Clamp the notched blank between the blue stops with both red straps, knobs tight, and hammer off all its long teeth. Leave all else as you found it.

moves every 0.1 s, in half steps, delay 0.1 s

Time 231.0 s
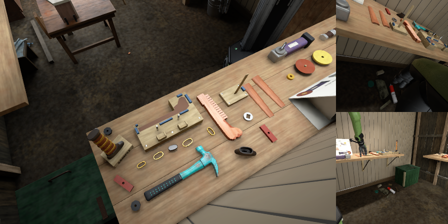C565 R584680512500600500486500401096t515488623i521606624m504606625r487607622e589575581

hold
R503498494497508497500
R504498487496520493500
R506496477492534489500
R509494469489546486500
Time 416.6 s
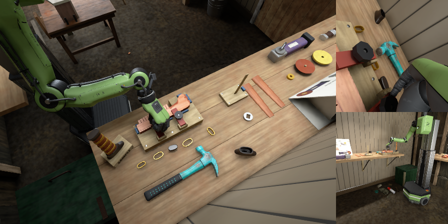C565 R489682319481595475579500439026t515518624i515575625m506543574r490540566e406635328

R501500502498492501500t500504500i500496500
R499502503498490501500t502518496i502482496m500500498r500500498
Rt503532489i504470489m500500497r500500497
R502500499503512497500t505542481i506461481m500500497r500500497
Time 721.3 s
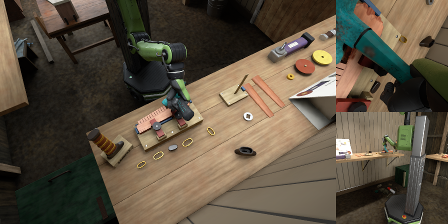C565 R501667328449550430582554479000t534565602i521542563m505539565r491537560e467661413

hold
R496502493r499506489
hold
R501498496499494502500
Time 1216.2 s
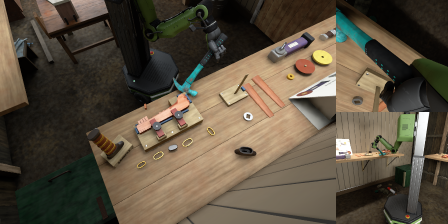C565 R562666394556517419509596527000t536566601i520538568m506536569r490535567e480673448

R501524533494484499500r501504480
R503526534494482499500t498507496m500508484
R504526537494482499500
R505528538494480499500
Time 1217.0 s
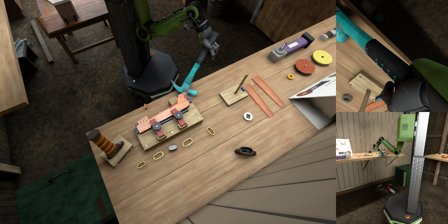C565 R559669402567511427504598518000t535566602i520537568m505536569r490535567e471677453

R517528531497482501500t498506496
hold
hold
R523526525
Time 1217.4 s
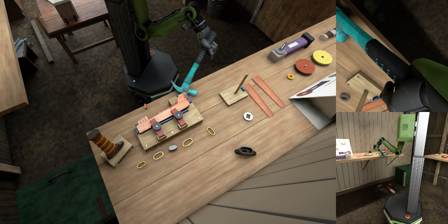C565 R558670404569510428503599516000t535566602i520537568m505536569r490535567e469678454

R528528519502488501500
R536528514505490503500
R541530513508492502500
R542532511508492502500
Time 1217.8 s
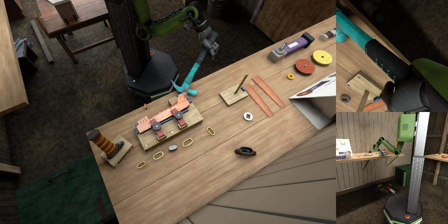C565 R560670402567513427502598519000t535565602i520537568m505536569r490535567e473676453

R541534513509494501500
R543538514511494502500
R543542518511490502500t499506496
R543548525509488501500
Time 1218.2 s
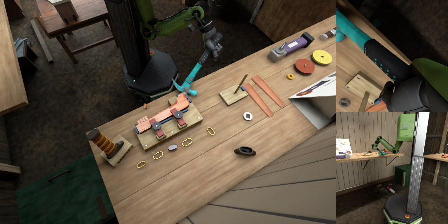C565 R563671400564520425498597524000t535565602i520537568m505536569r490535567e480674451

R539554532509486501500i501509487
R539558537509484501500
R538560538507482500500
R539562539508482498500
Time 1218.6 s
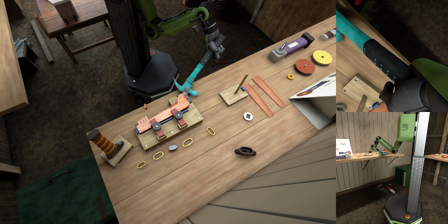C565 R565673400563524426493596526000t536565602i520537568m505536569r490535567e482673451

R535560539t498507495
R533556538508484495500i500510488
R500510484503500499500t498508495 B500500500
hold
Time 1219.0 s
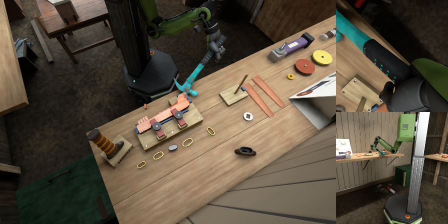C565 R564671397559526424491596526000t536565601i520537568m505535569r490534566e484671448

hold
R517544522r502506480
Rt498507496
R514536515500486500500i501510488
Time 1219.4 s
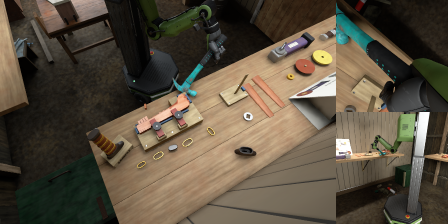C565 R563670395557526422493596528000t536565602i520537568m505535569r490534566e484671447

R501518503502492504500m502509485
R490506494502500504500
R491510499504502500500
R495514504504502498500
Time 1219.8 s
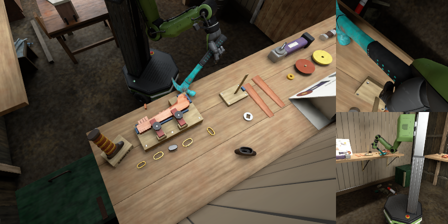C565 R560669392553529420494595530000t536565602i520537569m506535569r491534566e484670446

R504506514506504494500
R507512516507506492500
R506510513510510492500m501509486
R505512515511510493500
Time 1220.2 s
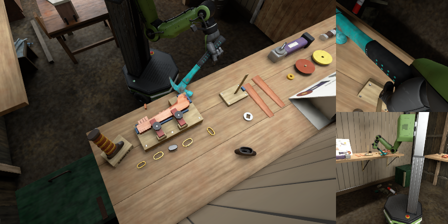C565 R560669392552527419498595531000t536565602i520537569m506535569r491534566e483670446

R507514516512508495500
R508514518511506497500t498508495
hold
R508516518511506497500
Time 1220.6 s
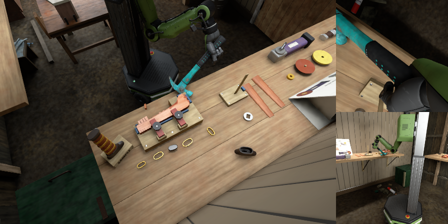C565 R559669392551527418499595531000t536565602i520537569m506535569r490534566e483670445

R505514515509508496500e514514508
R494510506509512493500i500510489
R488510497509516493500
R491512499512518491500
R498516508515518490500t498509495
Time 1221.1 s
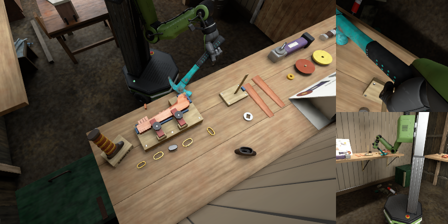C565 R557667390547525415504595530000t536565602i520537569m506535569r490534566e482671443

R502520513515516490500
R501524514517518491500
R501526517519520491500
R503528518521518492500m501510486
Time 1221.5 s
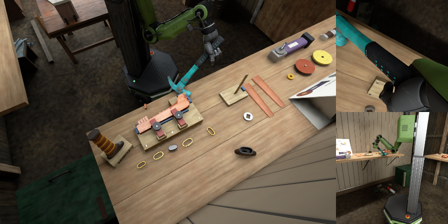C565 R556666389542523412512595531000t536564603i519536569m505535569r490534566e481671442

R504530521i501511488
Rr503506480
R507534523521512496500
Rt498510493
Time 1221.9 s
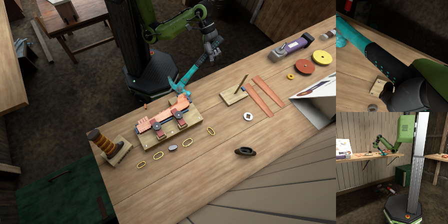C565 R555666388541523411514594530000t536564603i519536569m505535569r490533566e480671442

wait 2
R507534523i502511489m501510487
R506534522521512496500
R506534522521514496500
R506526517518512497500
R509504512510502499500
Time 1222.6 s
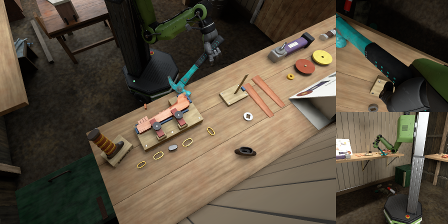C565 R555665388540522411515594530000t536565602i520536569m505535570r491533566e480671441

R511482504504500498500
R513468489508512491500
R515458474514526485500m501509486
R511452465514532485500r502506480
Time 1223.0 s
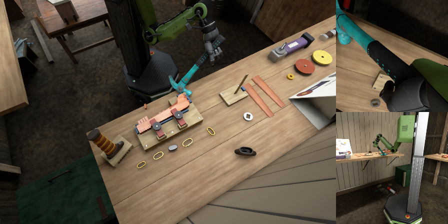C565 R556660384535522409522592531000t536567601i520538569m506536570r491534566e484668439

R505452459511532485500t497507495i501509488
R499452455511532485500t497507496
R495452453511532486500
R491452455510532487500t498506496i500509488
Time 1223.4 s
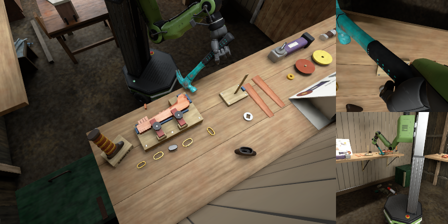C565 R557652376519525405540586531000t536566601i520538569m506536570r491534567e489663434

R487456460508530486500
R474464466505528487500
R462470473504528486500r501506480
R459472478502528485500t497506497m500508485
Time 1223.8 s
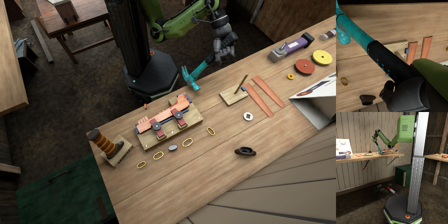C565 R552644368500528404558578523000t536566601i520538569m506536570r491534567e491655427

R461474479502526485500t497505497i500509487
R463476480501526487500
R464476483500526484500
R465474484501526482500
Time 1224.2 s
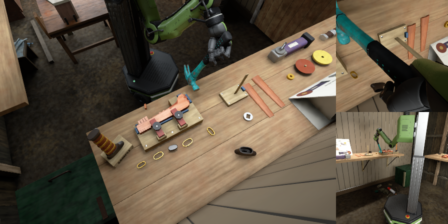C565 R543639363486529405572569510000t536566602i520538569m505536570r491534567e485653422

R467474485500524481500
R467472485500524481500t498505497
R469474489501524479500i501508487
R471472490501522479500
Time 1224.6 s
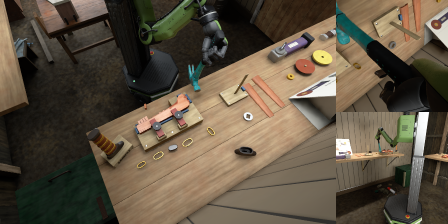C565 R536634359474531408582557496000t536566602i520538569m505536570r491534567e480651418

R475476492500520481500
R486484496500512488500
R498492503503504495500i500508486
hold
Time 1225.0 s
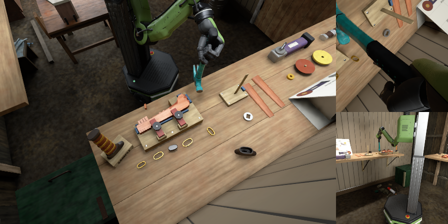C565 R531631358469532411586549487000t536565602i520538569m505536570r491534567e477649416

Rm501508484
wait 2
R506498506r501506480
R508500507504498498500
Rt498505497
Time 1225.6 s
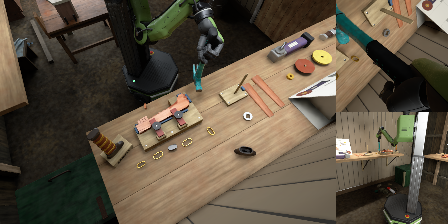C565 R531631358469532411586549487000t536565602i520537569m506536569r491534566e477649416

hold
hold
R523510500509492505500e531510507
R541522497512486514500e548510512
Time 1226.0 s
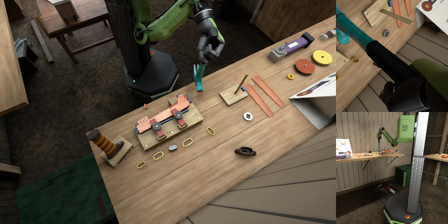C565 R533632358470532410586550489000t536565602i520537569m506536569r491534566e478650416

R554530495517482519500m500508484
R555528493516480521500
R554530495516478521500
R551530496513478522500
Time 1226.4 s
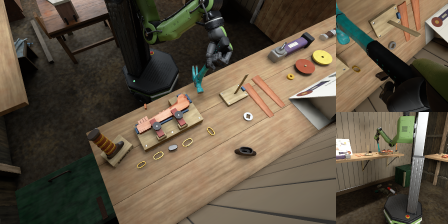C565 R543640355476536410577563505000t536565602i520537569m505536569r491534566e488650419

R551530496513476522500
R552530494513476522500r500506480
R551528496513476522500
R549528496512476519500
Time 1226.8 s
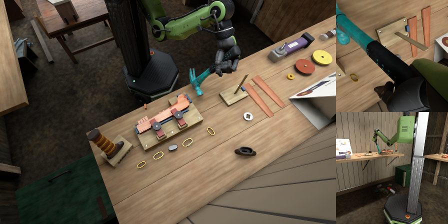C565 R553647353485539409565574521000t536565602i520537569m505536569r490534566e497647422

R541528501510476518500
R533526503507478516500
R522520506506482513500r501506480
R516516509506486510500
